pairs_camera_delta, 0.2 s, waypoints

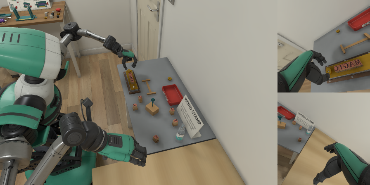R -48 200 556, 1 69 72, 99 -8 6, 96, tips 15 -12 123, 21 106 124, 4 106 125, -13 107 122, -28 104 102. L -59 -167 1129, 2 69 72, -89 34 -30, 35, tips 15 -22 124, 24 -72 125, 6 -72 125, -10 -39 64, -22 -39 59. Camera 765, -1 -69 -72

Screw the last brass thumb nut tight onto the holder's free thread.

R: position x=+1 y=+1 z=+0 | L: position x=+42 y=-2 z=-13 rotation rx=+0.0 ry=-0.4 rz=-0.3 grip=+2 thumb thumb_x=+0 thumb_y=+0 thumb_z=+0 index index_x=+0 index_y=-1 index_z=+0 middle middle_x=+0 middle_y=-1 middle_z=+0 ring ring_x=+0 ring_y=+0 ring_z=+1 little little_x=+0 little_y=+0 little_z=+0
